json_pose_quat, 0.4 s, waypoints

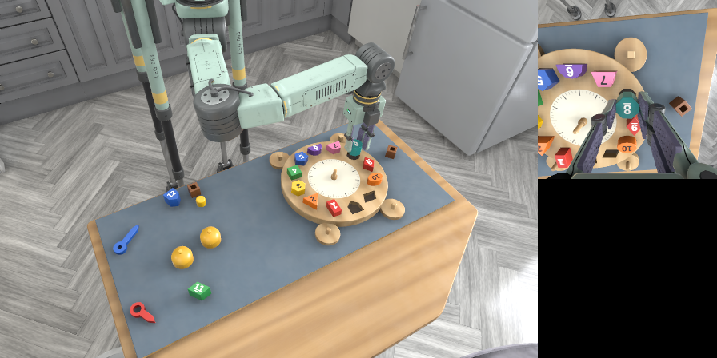R 618 251 82, 0 0 -100, 8 100 0, 33. Base. Camera 1205 -324 838, -58 31 -75, 47 88 0
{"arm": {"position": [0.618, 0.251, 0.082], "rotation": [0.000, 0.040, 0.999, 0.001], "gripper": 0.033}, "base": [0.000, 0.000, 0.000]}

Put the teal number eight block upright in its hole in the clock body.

{"arm": {"position": [0.617, 0.251, 0.073], "gripper": 0.023}}
